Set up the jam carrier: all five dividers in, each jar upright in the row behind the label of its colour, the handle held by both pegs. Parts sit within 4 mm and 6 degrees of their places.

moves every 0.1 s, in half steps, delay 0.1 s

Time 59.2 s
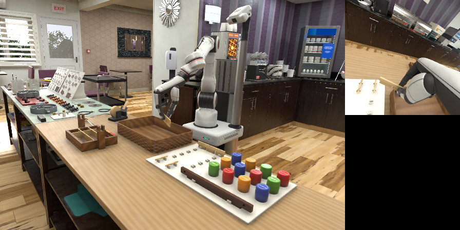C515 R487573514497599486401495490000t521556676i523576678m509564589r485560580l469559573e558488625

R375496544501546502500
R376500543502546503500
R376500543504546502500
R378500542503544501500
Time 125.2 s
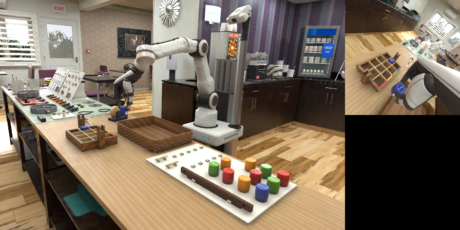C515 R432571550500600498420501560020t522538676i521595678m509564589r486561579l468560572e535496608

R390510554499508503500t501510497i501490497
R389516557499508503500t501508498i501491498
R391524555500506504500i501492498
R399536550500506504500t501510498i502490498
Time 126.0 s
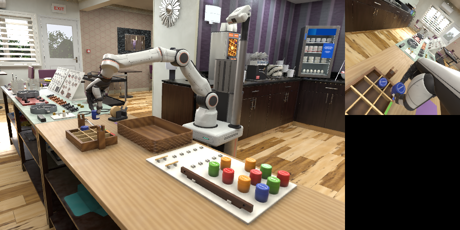C515 R393586570501600498426502567020t522538676i522595678m509564589r486561579l468560572e509511605

R490538504i501488497
R498522501
hold
hold
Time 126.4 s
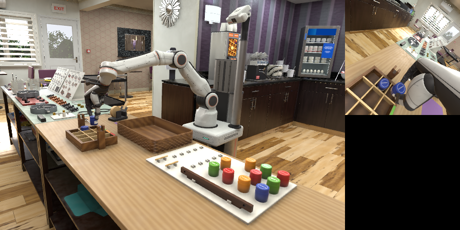C515 R392592570500600498426501567021t522538676i521595678m509564589r486561579l468560572e508512604

hold
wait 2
R503498501
R504498500
hold
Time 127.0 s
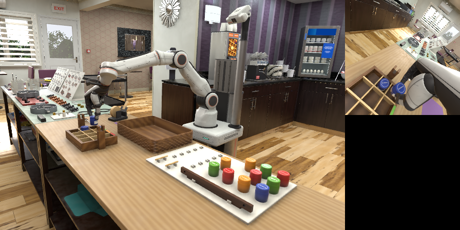C515 R392592570499600498426500567021t522538676i521595678m509564589r486561579l468560572e509512604

hold
hold
R501506502
R501518502
R501532502
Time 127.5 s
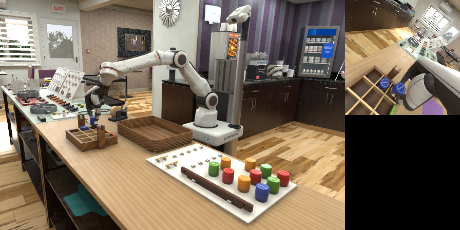C515 R392594570499600499426501567021t522538676i521595678m509564589r486561579l468560572e508512604

R501538502
R503536501
R503530501t500511498
R502518499
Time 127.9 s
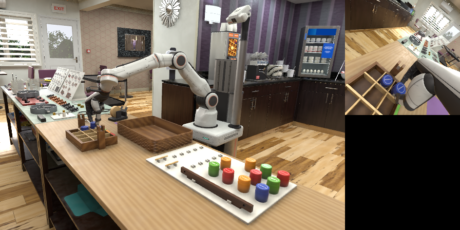C515 R392602570499600498426501567021t522538676i521595678m509564589r486561579l468560572e507514603

R501512502t500508498i502491498
Rt500503499i500497499
Rt501500500i500501500
Rt501500500i500502500
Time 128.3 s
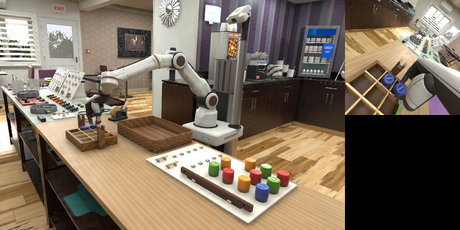C515 R392604570499600499426500567022t521536676i521595678m509564589r486561579l468560572e507514603

Rt500499500i500503500
Rt500499499i500504500
Rt500497500i500506501
Rt500497500i500506501
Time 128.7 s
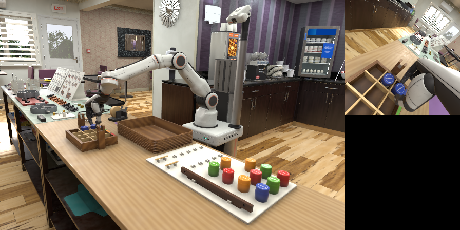C515 R392604570499600499426500567026t522534676i521598678m509564589r486561579l468560572e507514603

hold
Rt500501500i499504500
R503498501t500501500
hold
Rm500499502r500499501l500499501
Rt500499500i501499500m500499508r500497504l501498505
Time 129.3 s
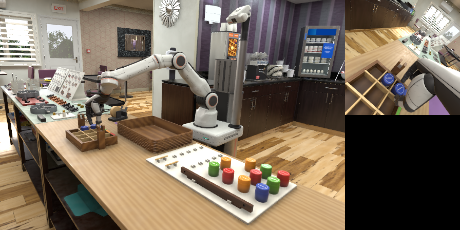C515 R392604570499600499426500567030t522533676i520603678m509564589r486561580l468560572e507514603

Ri501498500m500499508r500495506l501498504
R501494502m499500509r500498509l501498507
R501478502m499499508l500500505
R506456499m500498505r500501505
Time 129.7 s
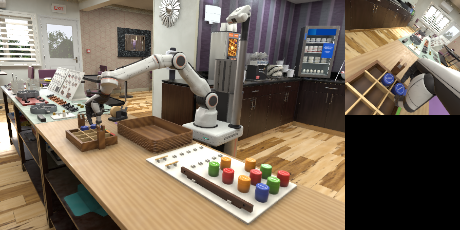C515 R392603570499600499426500567029t522532676i521602678m509562599r486557588l469557579e507514604

R527432486500496500500m500500503r500500503l501500502
R552420470500494500500t500498501i500501500m500501503r500500503l501500502
R579428456500492500500
R597448445502490499500t500498500r500500502l500499502
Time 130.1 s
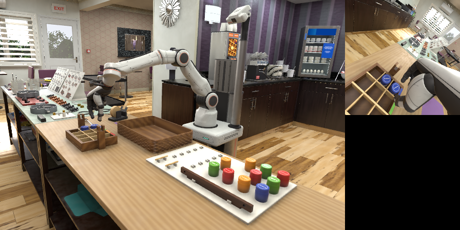C515 R399589566499600498424500565030t522531677i522603678m509562604r486558593l469557582e516506605

R609466437502490499500
R610480439502488499500
R612488438501488497500l501499501
R612494438500486496500
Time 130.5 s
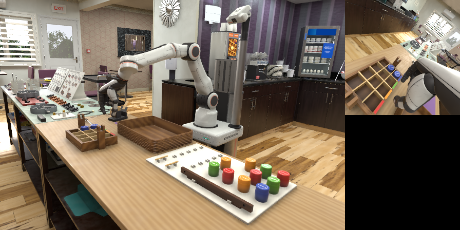C515 R423582552498600499419499558032t521530676i522603678m509562605r486557594l469556584e531498606

R614498437500486496500
R616500436501486497500
R616500436501484497500
R610500439500484496500
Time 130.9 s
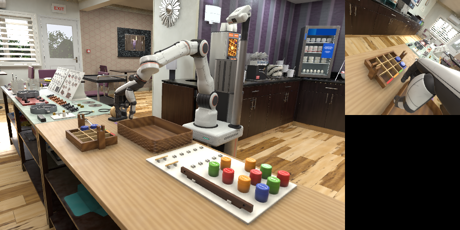C515 R447582538498600499413499549032t521530676i522603678m509562605r486557594l470555585e542494608

R614500437500484496500
R614500437501484497500
R612500438501484497500
R611500436498484497500
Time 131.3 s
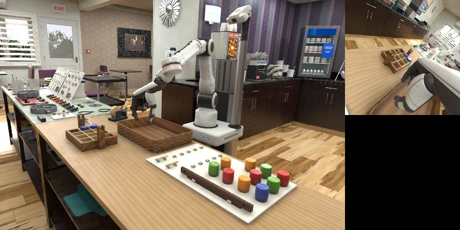C515 R472582525498600500408498538032t521530676i522603678m509562605r486557594l470555585e549493607

R611500436498482497500
R614500437500482496500
R614500437500482496500
R612500438501482497500
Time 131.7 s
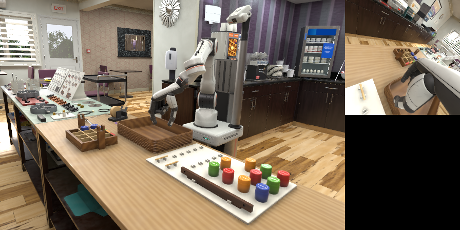C515 R497582511499600500404499526032t521530676i522604678m509562605r486557594l470555585e555493604

R612500438501482497500
R613500435498482497500
R613500435498484497500
R610500439500484496500
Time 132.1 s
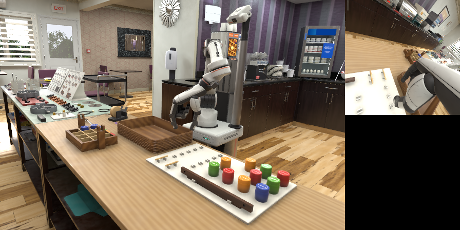C515 R521582497499600500401499514032t521530676i522604678m509562605r486557594l470555585e561496597

R612500438500484496500
R611500436499484498500
R611500436499484498500
R613500435498484497500
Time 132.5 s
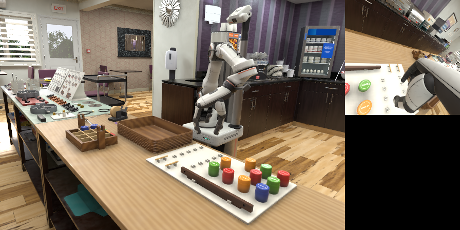C515 R546582483499600501400499502032t521530676i522604678m509562605r486557594l470555585e568502587

R612500438498486497500
R610504439499488498500
R611510436499488498500
R606518439498488497500
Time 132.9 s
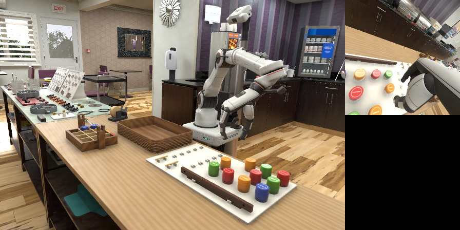C515 R571582469499600501400499492032t521530676i522604678m509562605r486557594l470555585e578514574

R597528445498490497500
R586540452498492497500
R561548465498492497500
R537550477
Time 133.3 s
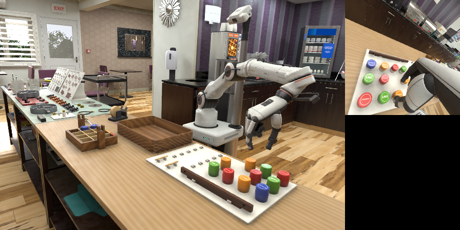C515 R591589458500600501401500486032t521530676i522603678m509562605r486557594l470555585e588530564

R517542490499496498500
R505532497
R498514501
R498502501
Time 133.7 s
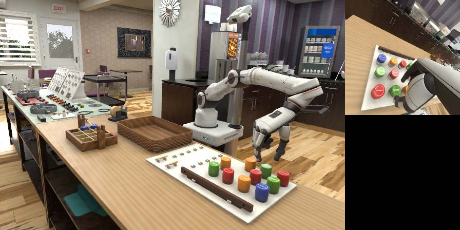C515 R595598456500600502401501483032t521530676i522604678m509562605r486557594l470555585e589533563

hold
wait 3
R497498502
hold
hold
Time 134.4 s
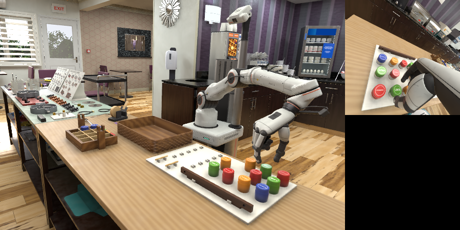C515 R594598456501600501401501483032t521530676i522604678m509562605r486557594l470555585e589533563

hold
R500508504497500499500
R500520504
R500526504
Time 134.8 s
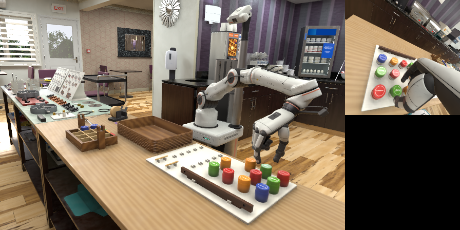C515 R595600456501600500401501483032t521530676i522604678m509562605r486557594l470555585e589531563

R499524503498500501500t500502500i500498500
R499518503t500503500i500496499m500500499r500500499l500500499
R499510503t500501500i500498500m500500501l501500500
R499504503t500502500i500497500m500500499
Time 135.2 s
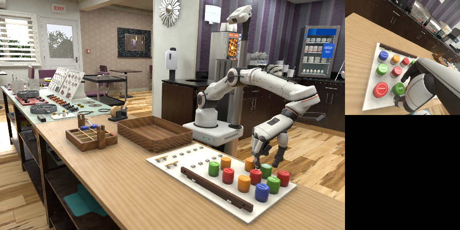C515 R595604456501600500401500483028t522532676i522601678m509562605r486557594l470555584e589531563

Rt500499500i500501500m500500501
hold
Rt500502500i500497500
Rt500504500
Rt500504500
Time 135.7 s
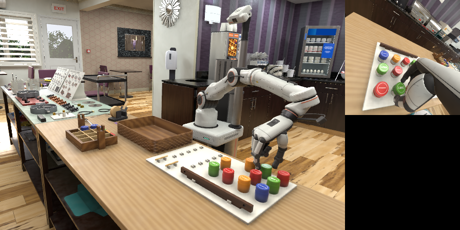C515 R595605456501600500401500483026t522533676i522599678m509562606r486557594l470555585e589531563

Rt499504500i499495500
Rt499503500
Rt500503500i499500500
Ri500496499m500500499
Rt501508498i501490497m500500496r500500497l500501497
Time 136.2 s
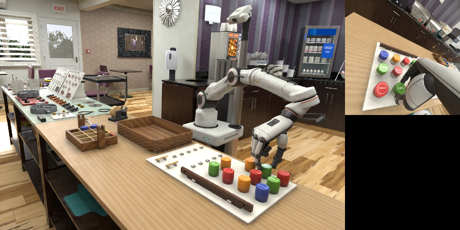C515 R595605456501600500401500483022t521537677i521597678m509562606r486557594l470555585e589531563

Rt501513497i502485496m500499495r500500496l500500496
Rt501514497i502486497m500500495r500500496l501500496
Ri502486497m500500495r500500496l501501496
R499492503m500500495r500500496
